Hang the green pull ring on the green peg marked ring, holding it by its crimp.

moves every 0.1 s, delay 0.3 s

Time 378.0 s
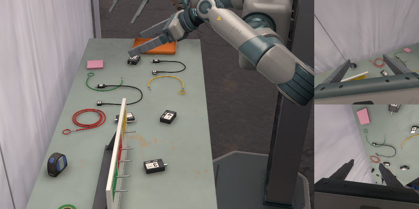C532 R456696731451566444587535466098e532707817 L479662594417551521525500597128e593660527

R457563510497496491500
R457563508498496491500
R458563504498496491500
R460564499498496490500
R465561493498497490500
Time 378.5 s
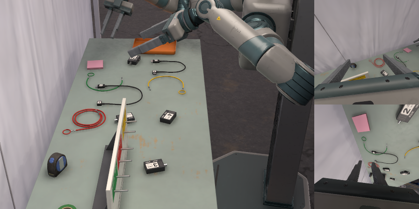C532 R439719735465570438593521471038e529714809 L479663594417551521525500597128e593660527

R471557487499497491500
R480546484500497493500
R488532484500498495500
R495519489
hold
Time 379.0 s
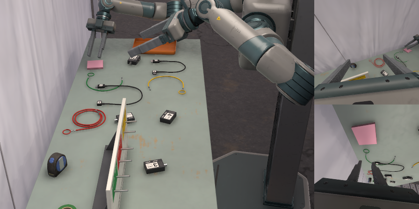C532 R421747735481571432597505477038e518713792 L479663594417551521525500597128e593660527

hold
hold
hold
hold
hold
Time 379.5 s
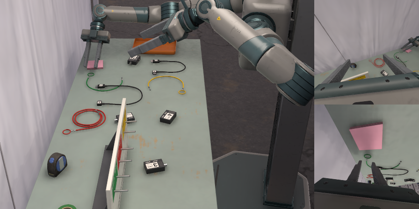C532 R418756731485572432598500479038e513710782 L479662594417551521525500597128e593660527

hold
R502497501 L502498501
hold
hold
hold
R502500499
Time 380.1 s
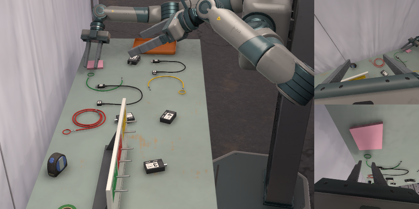C532 R418756731485572432598500479038e513710782 L479662594417551521525500597128e593660527

R500505491
R499512482
R498516479
R498518481
R499515489500500500500
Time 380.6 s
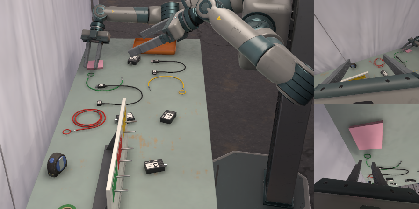C532 R418756729485572432598500479038e513711782 L479662594417551521525500597128e593660527

R500511494
R501506498
R501502500
hold
R501499500500500500462
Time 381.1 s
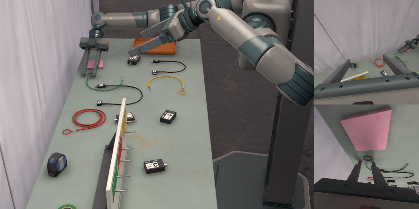C532 R417762723485572432598500479038e512712776 L479662594417551521525500597128e593660527

hold
R502499500
hold
hold
hold
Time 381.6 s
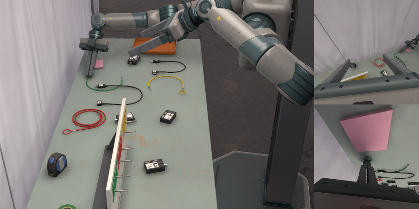C532 R417763723485572432598500479003e512712775 L479662594417551521525500597128e593660527

hold
R502497502502504499500
R503495503504510498500e509514513
R505491504506518496500
R507487504507526495500
R509481504508532494500e518519527
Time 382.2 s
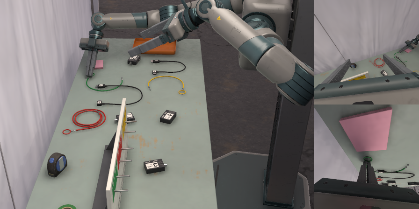C532 R417763723485572432598500478003e512712776 L479662594417551521525500597128e593660527

R512477504508538493500e515514522
R514473504506541492500e510508515
R517469505505544492500e505502509
R520465504502544492500
R524461503501545494500
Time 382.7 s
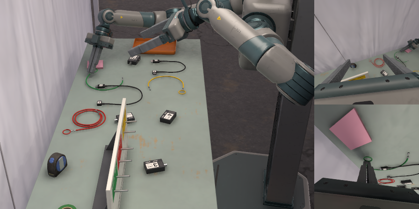C532 R419759725472580446587497450003e519720787 L479662594417551521525500597128e593660527

R528455502498543496500
R532450500496541499500
R535444498494537502500e494489499
R538440496492533505500e493476509
R541436495489526507500e494466520
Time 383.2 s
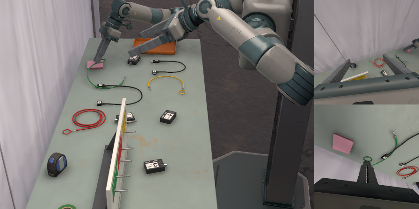C532 R427744726454586476537494407003e520720789 L479662594417551521525500597128e593660527

R542434495486519509500e498462528
R542433495482511509500e503466532
R542433495478504509500e509480531
R538436496475498508500
R534441497474493506500
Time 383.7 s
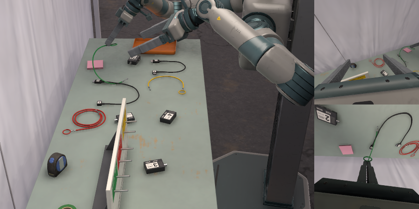C532 R442721724440579489495482402003e519712794 L479662594417551521525500597128e593660527

R526452499477492504500
R519465499482492502500
R511479500488494501500
R506489500
hold
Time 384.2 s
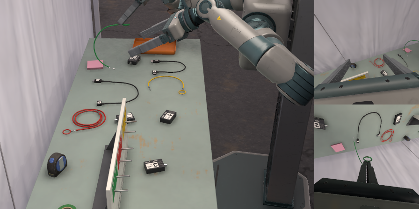C532 R455698722432566468498455411003e524708806 L479662594417551521525500597128e593660527

hold
hold
hold
hold
hold
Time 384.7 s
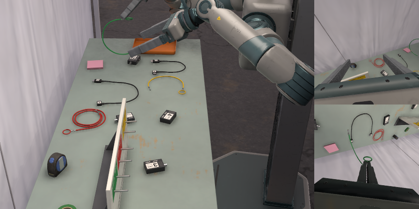C532 R459691722434560455504443418003e526710808 L479662594417551521525500597128e593660527

hold
hold
hold
hold
hold
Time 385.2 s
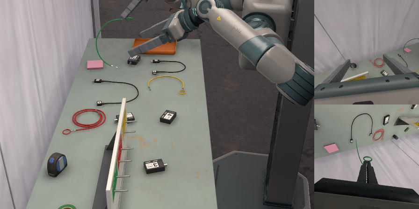C532 R459691722434560455504443418003e526710808 L479662594417551521525500597128e593660527

hold
hold
hold
hold
hold
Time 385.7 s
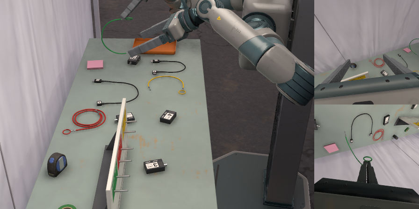C532 R459691722434560455504443418003e526710808 L479662594417551521525500597128e593660527

hold
hold
hold
hold
hold
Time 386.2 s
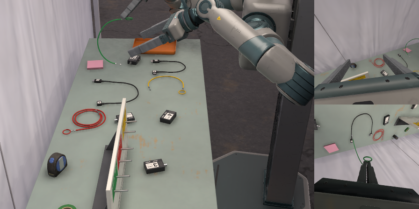C532 R459691722434560455504443418003e526710808 L479662594417551521525500597128e593660527

hold
hold
hold
hold
hold
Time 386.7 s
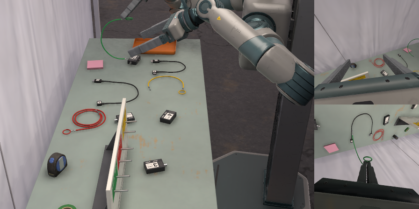C532 R459691722434560455504443418003e526710808 L479662594417551521525500597128e593660527

hold
hold
hold
hold
hold
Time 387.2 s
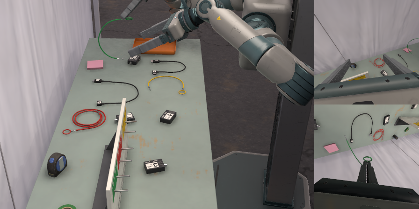C532 R459691722434560455504443418003e526710808 L479662594417551521525500597128e593660527

hold
hold
hold
hold
hold
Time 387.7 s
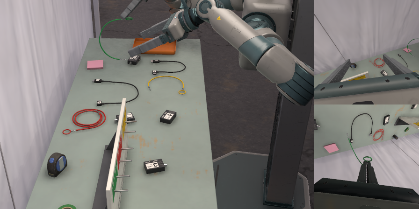C532 R459691722434560455504443418003e526710808 L479662594417551521525500597128e593660527

hold
hold
hold
hold
hold
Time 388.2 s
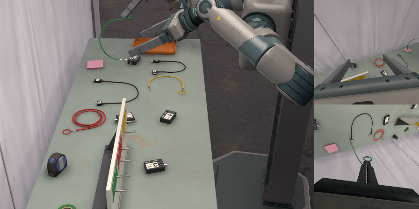C532 R459691722434560455504443418003e526710808 L479662594417551521525500597128e593660527

hold
hold
hold
R502499503504498502500 L496498508
R502499507508495505500 L490497516
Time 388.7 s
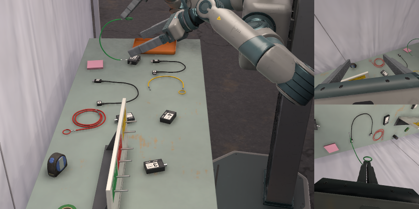C532 R459691722434560455504443418003e526710808 L479662594417551521525500597128e593660527

R503499510512493507500 L485497524500499499500
R503499512514491508500 L481496528499499499500
R503499512515491508500 L480496531499499499500
R503499512516490508500 L480496531500499499500
R504499512517489509500 L478496532500499499500e392543524
R505500513519488509500e504491509 L476497535500498498500e393536532
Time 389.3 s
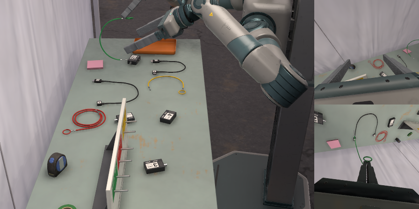C532 R459691724433561458513453413003e527707811 L475662600417552521524500597128e579662526

R505499515520488510500e507486515 L475496539e402521538
R505500517522487510500e506489511 L473496545499498498495e414506542
R506500520527484512500e511480521 L468497555499498498500e413499552
R507500522532480514500e508485513 L462499564499498498494e413494562
R506501524536477515500e514474523 L458503572499498497500e419488566
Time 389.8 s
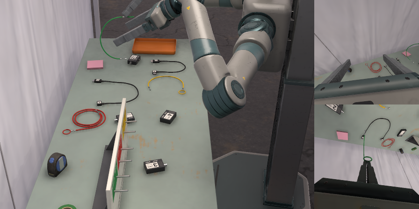C532 R460691729432563463531479407003e529703816 L465661613418554520523499597128e540675535

R506503525538476514500 L458506576499497497491e430482568
R507502525539476513500 L460510577499497497500e443476564
R509503524539476512500 L463514577499497497488e450479565
R508503524540475511500 L465520577499497497500
R507503524540475510500 L468527576499497497485
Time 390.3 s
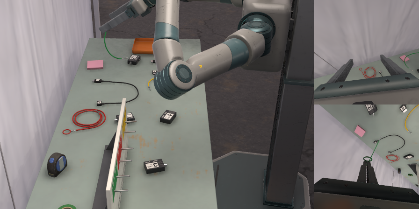C532 R462692736429564471552520417003e534694824 L451662635420557517520499598108e507672558

R506503524541475508500 L472535575499497496500
R507504523541475507500 L476542573499497496485
R507504522541475506500 L482549570500497496500
R507504521541475505500 L488556566500497496486
R507504522541476504500 L495563560500497496500
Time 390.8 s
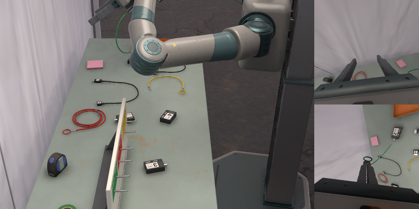C532 R464694747426565484567568469003e540685831 L435671669423562511515500599081e488667586

R506504521541476503500 L500569554500497496493
R506504521541475502500 L505575547500497496500
R506503520542475500500 L509578541500497496500
R505503519542475499500 L512581534500496496500
R505502518541476498500e505478502 L514582529500496497500
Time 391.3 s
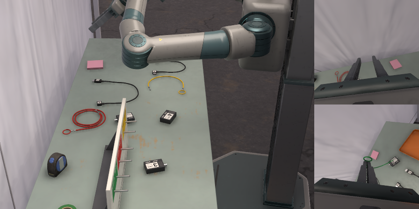C532 R467696756425566496561572534003e544677835 L430693695426567507510501599045e479676611

R504502516539477498500 L514584522501496497500
R504501514536479497500 L512584517501497497500
R504500510531482497500 L506579511501497497500
R503499507525486497500 L500570507500497497500
R502499504518490497500 L495552503
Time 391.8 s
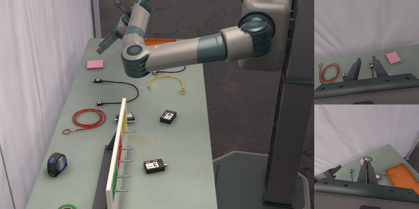C532 R468698764425565508540536584003e547669837 L434726710430571503505501600045e479694625

R501499502512493498500 L493534501500498498500
R501499500507496499500 L496518500
L498507500
hold
hold
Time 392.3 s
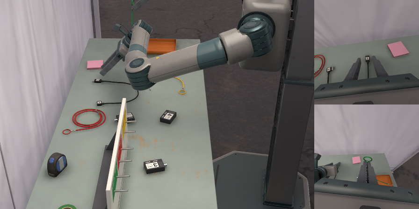C532 R469698768425565515523503597003e547664836 L434753713432574500501501600045e482708628

hold
hold
hold
R501499498 L501498498
hold
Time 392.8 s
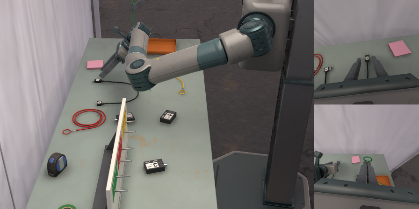C532 R469698768425564516521500598003e547663836 L433755713433574500500501600045e482709629

L501498498
R501499498
hold
hold
hold
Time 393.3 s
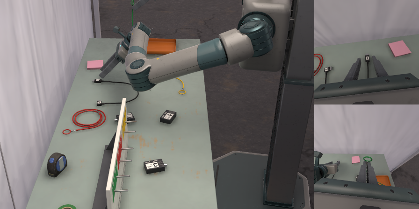C532 R469698768425564516521500598003e547663836 L433754713433574500500501600045e482709629

hold
hold
hold
hold
hold
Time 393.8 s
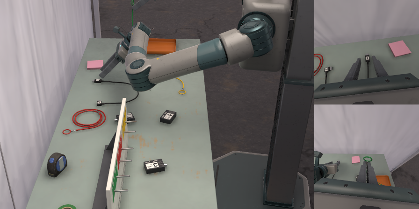C532 R469698767425564516521500598003e547663836 L433754713433574500500501600045e482709628

hold
hold
hold
hold
hold
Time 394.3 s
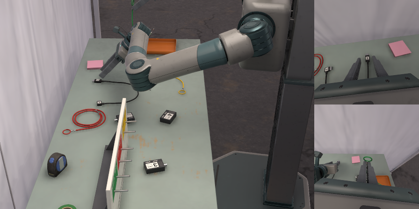C532 R469698767425564516521500598003e547664836 L433754713433574500500501600045e482709628

hold
hold
hold
hold
hold
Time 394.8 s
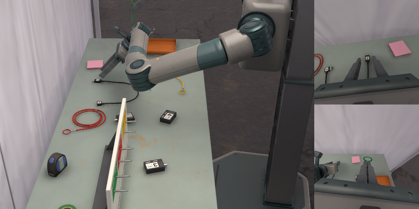C532 R469698767425564516521500598003e547663836 L433754713433574500500501600045e482709628

hold
hold
hold
hold
hold
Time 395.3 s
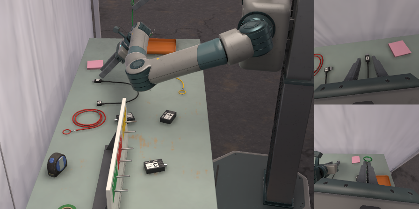C532 R469698767425564516521500598003e547663836 L433754713433574500500501600045e482709628

hold
hold
hold
hold
hold
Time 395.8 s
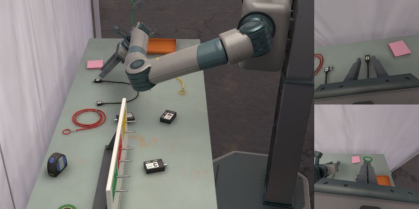C532 R469698767425564516521500598003e547663836 L433754713433574500500501600045e482709628

hold
hold
hold
hold
hold
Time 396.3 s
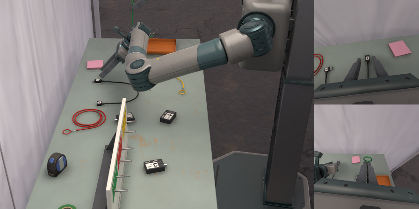C532 R469698767425564516521500598003e547663836 L433754713433574500500501600045e482709628

hold
L500500499501500500493
L493505500501502500500
L485512500501504500500
L482518501501505500500
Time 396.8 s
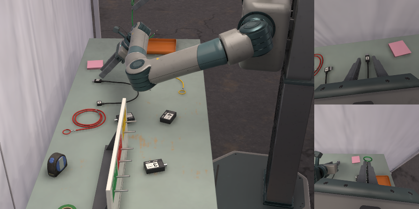C532 R469698767425564516521500598003e547663836 L433754713433574500500501600045e482709628

L484520500500505500500
L489516500
L494511500500502500475
L498506499
hold
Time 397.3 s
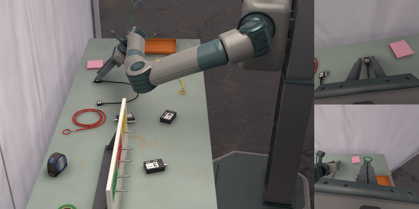C532 R469698767425564516521500598003e547664836 L428759714433574503505500600038e483711627

R500499499
L501502498500500500493
L502500496500499500504
L503498492500498500500
L506497483500495500500
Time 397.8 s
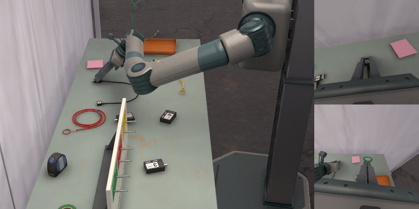C532 R469698767425564516521500598003e547664836 L426762714433574504506500600019e483712627

L509496476500493500500
L510498473501492500500
L510501475500493500500
L507503481500495500500
L504503489500497500517
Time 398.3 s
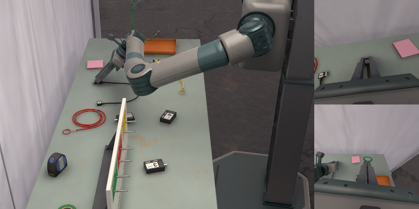C532 R469698768425564516521500598003e547664836 L428761710433574502502500600019e484712624

L503503494500498500500
hold
hold
L501497499
L502489499
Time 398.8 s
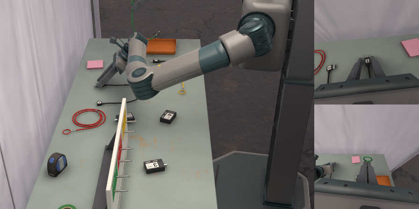C532 R469698767425564516521500598003e547663836 L430762703433574498496499600036e485713620

L502478499500500501500
L501457498500500503500
L499438497500500505500
L496423494499500507500
L493416491499500507500
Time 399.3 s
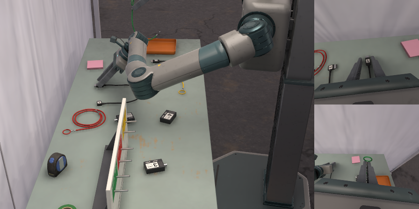C532 R469698767425564516521500598003e547663836 L430761703433574497495499600036e484712620

L490413486499500507500
L489413482500501507500e494459489
L489413477500501507500e496458484
L490415472500501507500
L492417467499500506500
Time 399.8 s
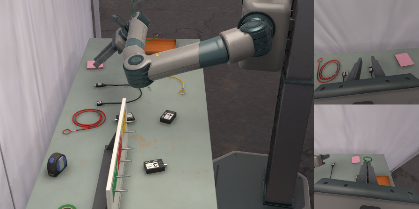C532 R469698767425564516521500598003e547663836 L428732700427568497496500600036e480698618

L495420463499500506500
L498426462500500505500
L500436463500500505500e508462471
L501452470e509463473
L502467478500500503500
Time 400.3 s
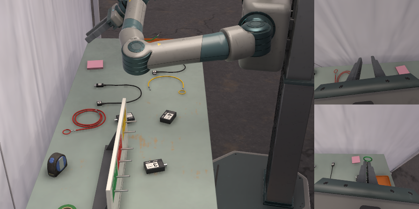C532 R469698767425564516521500598003e547664836 L424698689421561498497500600036e480680610

L502481487
hold
hold
hold
hold
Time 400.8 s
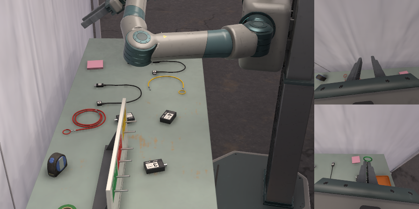C532 R469698767425564516521500598003e547664836 L424679678418557498497499600036e483667599

hold
hold
hold
L502500500
hold
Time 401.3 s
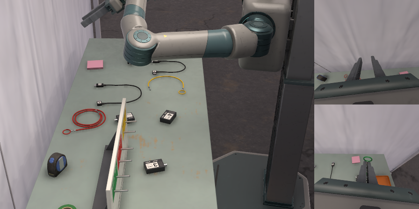C532 R469698767425564516521500598003e547664836 L424678678418557498497499600036e483667599

hold
L501499500
hold
hold
hold
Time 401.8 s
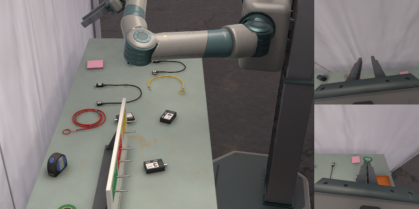C532 R469698767425564516521500598003e547664836 L424678678418557498497499600036e483667599

hold
hold
hold
hold
hold
